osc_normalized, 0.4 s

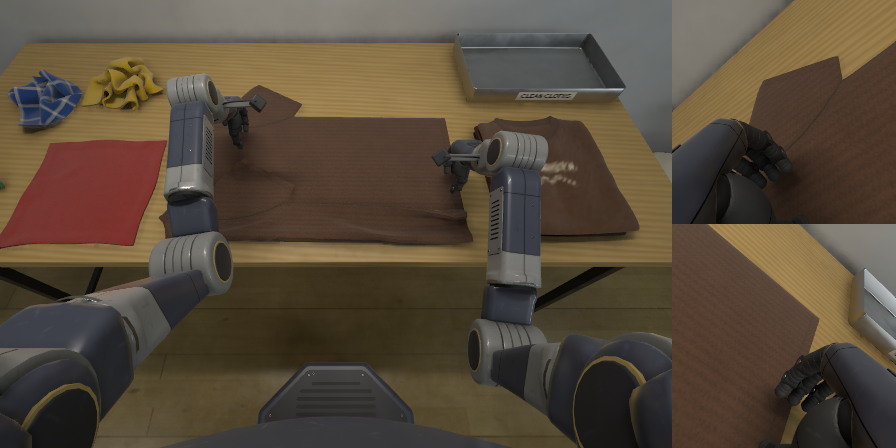R 561 -263 849, 0 0 -100, 100 0 0, 40, tips 15 19 124, 21 74 126, 4 74 125, -12 75 121, -28 77 109. L 689 232 853, 0 0 -100, -100 0 0, 41, tips 15 -19 124, 21 -75 125, 4 -75 125, -13 -74 122, -27 -77 109. Base. Head 0 60. Camera 101 0 1449, 49 0 -87, 0 -100 0

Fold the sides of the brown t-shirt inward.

[0.157, -0.006, 0.133, 0.000, 0.000, 0.000, 0.16, 0.000, 0.000, 0.000, 0.000, 0.000, 0.000, 0.000, 0.000, 0.000, 0.000, 0.000, 0.000, 0.000, 0.000, 0.000, 0.147, -0.019, 0.121, 0.000, 0.000, 0.000, 0.15, 0.000, 0.000, 0.000, 0.000, 0.000, 0.000, 0.000, 0.000, 0.000, 0.000, 0.000, 0.000, 0.000, 0.000, 0.000, 0.000, 0.000, 0.000, 0.000, 0.000]
